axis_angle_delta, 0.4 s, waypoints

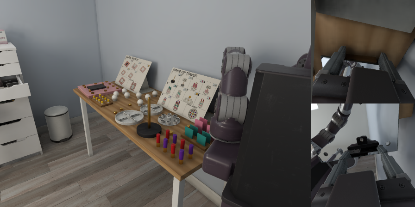R 416 106 19, 2 9 -100, 96 -27 0, 80. L 481 325 24, 0 0 -100, 96 -28 0, 80. Base. Camera -620 56 600, 76 52 -40, 57 -82 1

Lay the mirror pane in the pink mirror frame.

right position: -0.3 -0.5 0.2; rotation: 0.55 -0.29 -0.78 0.9; gripper: 8.0
left position: -0.7 -1.5 -0.2; rotation: -0.96 0.26 0.08 5.7; gripper: 8.0
base: 0.1 0.0 0.1
